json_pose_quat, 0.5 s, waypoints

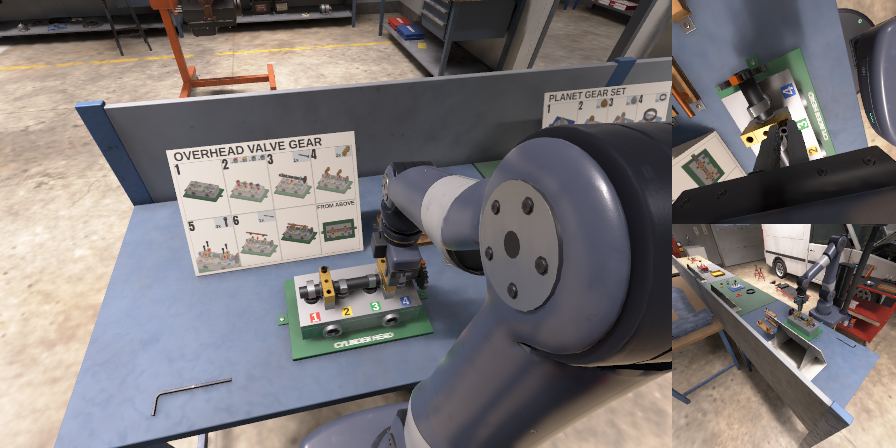R 361 -41 140, 0 0 -100, -99 11 0, 12. Base. Head -11 46. Camera 19 138 666, 68 -14 -72, -20 -98 0
{"arm": {"position": [0.361, -0.041, 0.140], "rotation": [0.000, -0.667, 0.745, 0.000], "gripper": 0.012}, "base": [0.000, 0.000, 0.000], "head": [-0.200, 0.801]}

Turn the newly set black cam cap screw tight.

{"arm": {"position": [0.361, -0.042, 0.140], "rotation": [0.001, -0.340, 0.940, 0.000], "gripper": 0.027}}
